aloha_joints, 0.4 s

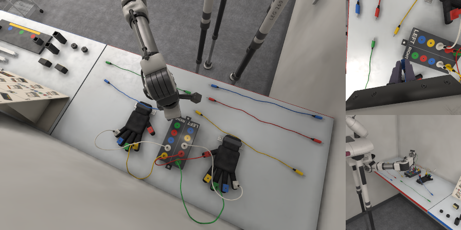R joints 54 98 -92 103 104 -86 99, 724 -3 967, -8 8 -99, 77 63 -1, 11. Torso joints 675. Base. Camera 873 119 1534, -21 -21 -95, -50 86 -7
[0.942, 1.713, -1.600, 1.795, 1.820, -1.505, 1.727, 0.10, 0.675, 0.000, 0.000, 0.000]

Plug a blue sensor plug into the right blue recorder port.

[0.846, 1.797, -1.641, 1.827, 1.626, -1.475, 1.677, 0.00, 0.675, 0.000, 0.000, 0.000]
